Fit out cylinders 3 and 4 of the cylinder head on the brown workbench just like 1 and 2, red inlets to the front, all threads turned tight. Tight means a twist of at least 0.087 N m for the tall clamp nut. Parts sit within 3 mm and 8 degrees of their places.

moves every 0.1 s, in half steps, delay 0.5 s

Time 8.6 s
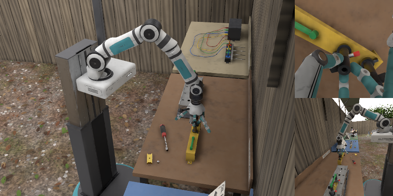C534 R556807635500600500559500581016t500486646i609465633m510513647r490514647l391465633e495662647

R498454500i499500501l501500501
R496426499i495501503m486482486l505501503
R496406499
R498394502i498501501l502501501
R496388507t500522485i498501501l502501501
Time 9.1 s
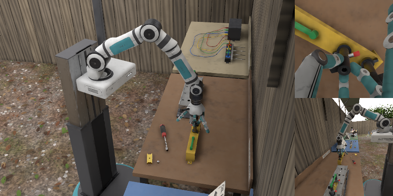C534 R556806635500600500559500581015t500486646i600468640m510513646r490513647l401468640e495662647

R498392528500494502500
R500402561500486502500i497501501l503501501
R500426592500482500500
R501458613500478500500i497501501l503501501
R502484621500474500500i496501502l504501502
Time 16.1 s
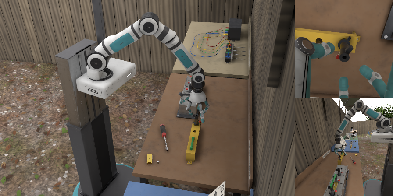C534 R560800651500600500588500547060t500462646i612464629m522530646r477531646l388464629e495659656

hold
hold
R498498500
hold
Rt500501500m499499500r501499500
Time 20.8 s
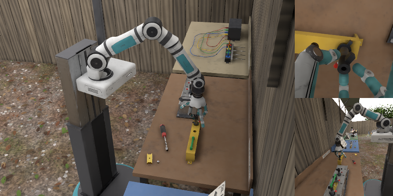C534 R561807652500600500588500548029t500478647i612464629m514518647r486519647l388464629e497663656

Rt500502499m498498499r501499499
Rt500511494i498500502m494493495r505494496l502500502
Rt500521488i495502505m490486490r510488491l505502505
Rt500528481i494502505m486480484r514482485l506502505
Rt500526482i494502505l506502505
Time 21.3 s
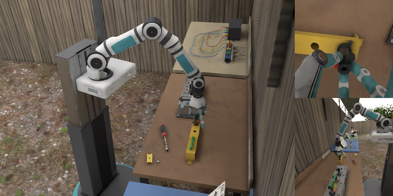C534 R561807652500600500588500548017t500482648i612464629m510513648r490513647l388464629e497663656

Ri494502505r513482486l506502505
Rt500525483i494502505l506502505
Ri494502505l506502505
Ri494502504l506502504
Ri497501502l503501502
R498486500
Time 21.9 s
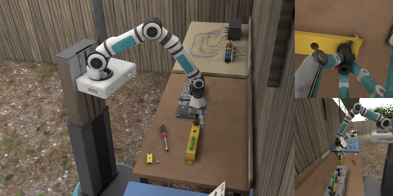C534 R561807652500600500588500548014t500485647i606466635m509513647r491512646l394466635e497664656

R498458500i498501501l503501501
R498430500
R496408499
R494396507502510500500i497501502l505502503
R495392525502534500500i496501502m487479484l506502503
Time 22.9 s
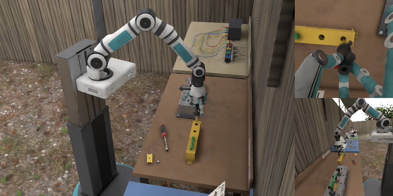C534 R560782654500600500593500538014t500485647i595469643m509513647r491512646l407470643e487648658

R489494565500588498500
R489494565502588498500
R488494567502588500500i498500500
R490494567500588500500
R491494565500588500500
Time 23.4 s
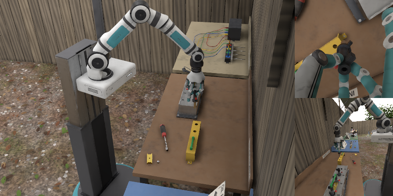C534 R559773672499600499593500462014t500485647i591470644m509513647r491512646l411471645e482643666

R491492565500588500500
R489492565500588500500
R488494567500588498500
R489508563500586498500
R490526559502580500500
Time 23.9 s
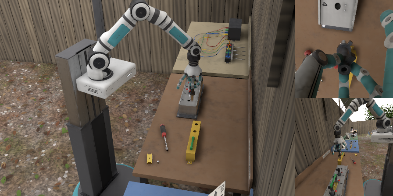C534 R557773690499600499534500406014t500485647i589471645m509513647r491512646l411471645e481643675

R492542539502554500500
R495550515500522500500
R498536502
hold
hold
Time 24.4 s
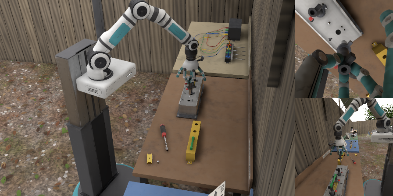C534 R555774707499600499462499408014t500485647i589471645m509513647r491512646l411471645e481645681

hold
R496504501500500498500
R497514504499502496500
R498520502
R498520502
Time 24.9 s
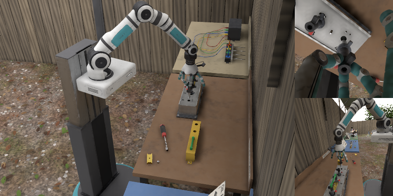C534 R555783710499600500447499415014t500485647i589471645m509513647r491512646l411471645e485650685

R498520500
R496522499
R496532499
R496540499
R496540499
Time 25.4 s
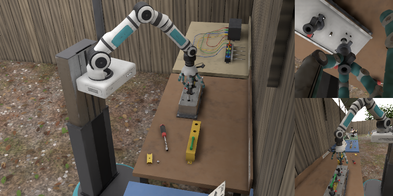C534 R555788711501600499446500416014t500485647i589471645m509513647r491512646l411471645e486653686

R498532500t500524484i500500501m487478483r512482486
R498522500
R496514499
R496504499
hold
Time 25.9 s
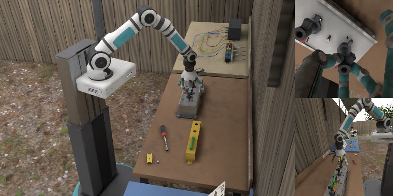C534 R555798711500600499446499416014t500485647i589471645m509513647r491512646l411471645e490659688

R498500500
hold
R496502499t500519489m490483489r509486491
R496500499t500507497m496494497r503495498
Rt500499500m500501500r499500500
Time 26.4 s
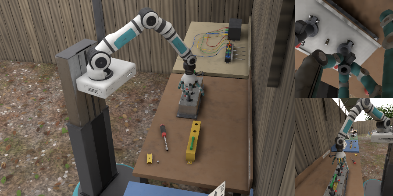C534 R555802711501600499446500416014t500485647i589471645m509513647r491512646l411471645e492661688

R498498500
Rt500499499m500500499r500500499
R496496499m501500499r500500499
Rt500497499m502501499r499502499
R496494499t500493500i508498496m504505500r496506500l492498496
R498490500t500490500i513496492m506508499r494509500l487496492
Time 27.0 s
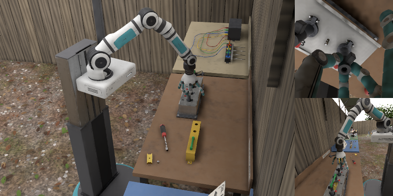C534 R555801711501600499446500416018t500483647i589471645m510515647r490513647l411471645e492661688

R496468497t500489500i516495489m506509500r493510501l484495490
R493446493500502500500t500492500i515495489l487496491
R479438465500508500500i512496491l489497492
R460448435500516500500l492497493
R447478411500520500500i504499496l494498495
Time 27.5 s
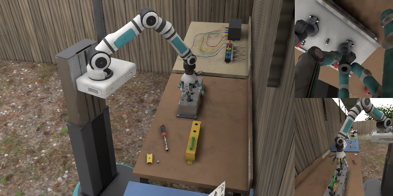C534 R555801711501600499446500416029t500477647i595469643m514518647r487518646l405469642e491661688

R441508400500524500500
R439524398500526502500
R439524398500524502500i504499496
R437524397500524500500i504499496
R437522397500524500500
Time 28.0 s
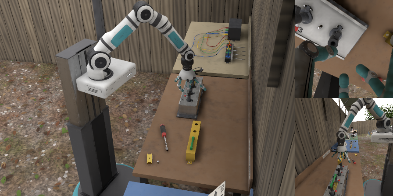C534 R549789701501600499439500421045t500469647i612464630m518525647r482525647l390464631e485650683

R437524397500524500500i504498496
R439524398498526500500
R440524396498526500500
R439524398500524500500
R439524398500524500500i502500498
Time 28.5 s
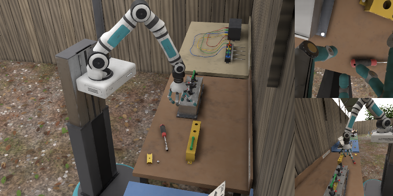C534 R533795673500600500422500437045t500469647i610465632m518525647r482525647l387463629e482644669

R437524397498524502500
R437524397498524502500
R439524398500524500500i502499498
R440522396500526500500
R438524395498526500500
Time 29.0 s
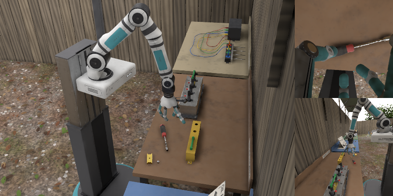C534 R515803642501600500409501459045t500469647i612463630m518525647r482525647l387463629e481644649

R440524396498524500500i501500499
R441526400500524502500
R449540410500522502500
R458556428498516500500
R476558460498508500500i502499498
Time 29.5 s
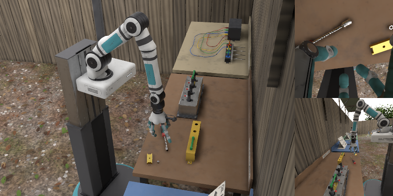C534 R498810614500600500402500483045t500469647i613463629m518525647r482525647l387463629e477648626

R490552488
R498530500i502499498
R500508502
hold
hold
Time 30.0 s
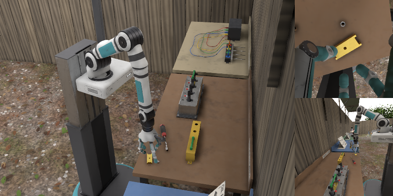C534 R486822593500600501400500500045t500469647i611464631m518525647r482525647l387463629e472660607

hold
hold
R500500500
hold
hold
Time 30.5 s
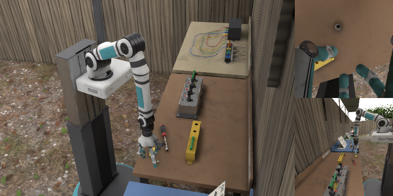C534 R486826593500600500400500499045t500469647i613463629m518525647r482525647l387463629e473663606

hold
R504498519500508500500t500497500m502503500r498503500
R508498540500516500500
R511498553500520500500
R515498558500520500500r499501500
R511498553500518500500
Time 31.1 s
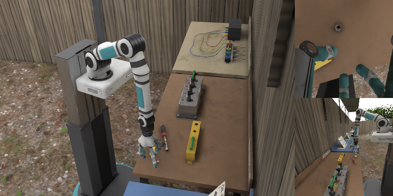C534 R486827593500600500400500499045t500469647i613463629m518525647r482525647l387463629e474664606

R508498540500516500500
R504498521
hold
hold
hold
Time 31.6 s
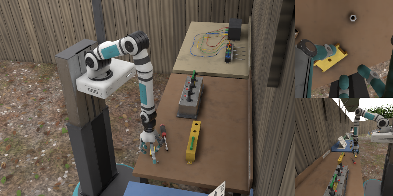C534 R489826605500600500401500515052t500466647i613463629m520527647r480528647l387463629e480663614

R498500500
R498502500
R500518502500498500500
R502536502500496500500
R500538502500496500500
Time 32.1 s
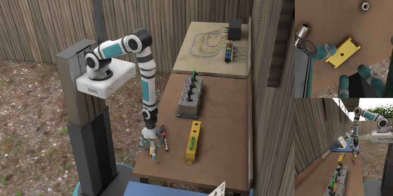C534 R490826609500600500402500520052t500466647i613463629m520528647r480528647l387463629e481662616

R500528502
R498514502
hold
hold
hold
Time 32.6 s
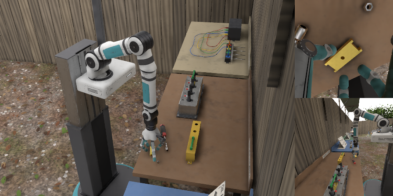C534 R491831609499600500402499519052t500466647i613463629m520528647r480528647l387463629e484667615

hold
Rt500503500m498497500r502497500
Rt500505500m497496500r503495500
Rm497496500
Rt500505500m497496500r503495500
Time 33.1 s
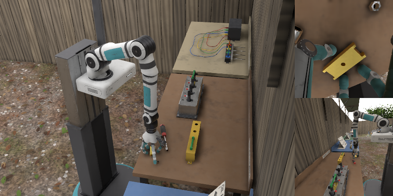C534 R491835610499600500402499518052t500466647i613463629m520528647r480528647l387463629e485670614

Rt500505500m497496500r504495500
Rt500505500m497496500
Rt500505500m497496500r501500499
Rt500501500m497496500
Rt500499500m497496500
Rm497495500r499500500
Rt500504498i499500501m498497498r501497499
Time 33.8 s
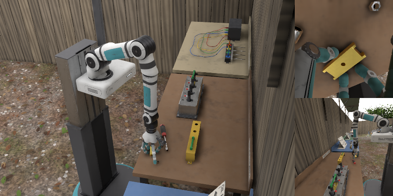C534 R491835610499600500402499518039t500473647i613463629m516523647r484522647l387463629e485670614

Rt500511496i497501503m495494496r505493497l502501502
Rt500517492i494502505m493490493r508489494l505502505
Rt500517492i492503507m492488492r508489494l506502505
Rm493486492l506502505
Ri494502505m495486492r504490495l506502505
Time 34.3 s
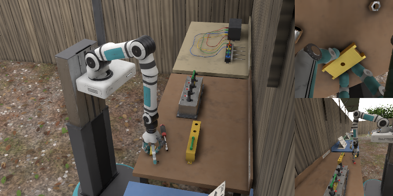C534 R491835610499600500402499518033t500474647i613463629m512517647r484522646l387463629e485670614

Ri494502505m495486493l506502505
Ri494502504m496486493r503490496l506502505
hold
hold
R500472502500498498500i496501502m496486493
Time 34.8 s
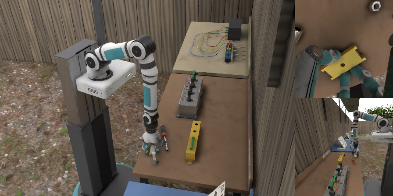C534 R491835610499600500402499518027t500478646i605466636m510518646r489519645l394466635e485671614

R503444507500494498500i495502503m497486493
R514426529500476500500
R530422555500456500500i495501503
R545436579500440500500
R552454592500428500500
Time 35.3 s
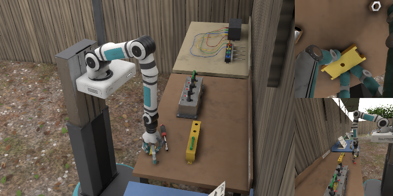C534 R491833610500600500402500517027t500477646i598468641m510517646r489519645l400468640e485668614

R556462597500424500500
R556462597502422500500t500517491m498486493r501490496
R556464597502422500500
R556464597502424500500
R558462598502424500500
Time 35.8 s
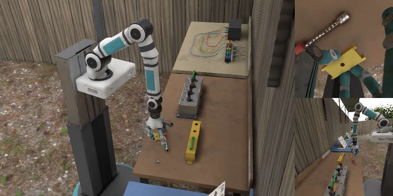C534 R499817623500600500402500480027t500477646i592470644m511517646r489519645l400468640e483654628

R558462598502422500500
R558464598502422498500m499485494
R556464597502422498500
R556462597500424500500
R558462598500424500500
